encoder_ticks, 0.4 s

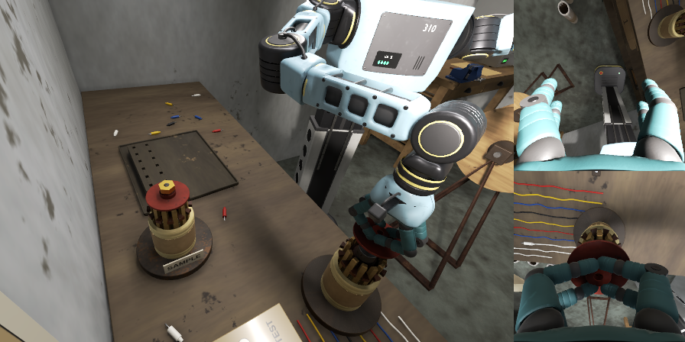R joints 77 34 -76 74 -102 93 7, 567 -194 1036, 1 0 -100, -84 -53 -1, 0, tips 19 -8 106, 19 5 110, -19 9 108, -19 -9 111. L joints 121 43 -93 104 -64 101 -27, 421 151 1259, 0 0 -100, 0 -100 0, 112, tips 19 66 131, 19 -66 131, -19 -66 131, -19 66 131. Torso joints 808. Base. Camera 819 -469 1390, -76 13 -63, 7 99 11
2924,2431,1179,2895,882,3101,2126,0,19,-8,106,19,5,110,-19,9,108,-19,-9,111,3425,2540,985,3234,1322,3199,1740,112,19,66,131,19,-66,131,-19,-66,131,-19,66,131,808,0,0,2048

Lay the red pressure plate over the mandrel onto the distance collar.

2908,2433,1175,2893,877,3078,2122,0,19,-3,103,19,-9,97,-19,-3,98,-19,8,97,3425,2540,985,3234,1322,3199,1740,112,19,66,131,19,-66,131,-19,-66,131,-19,66,131,808,0,0,2048
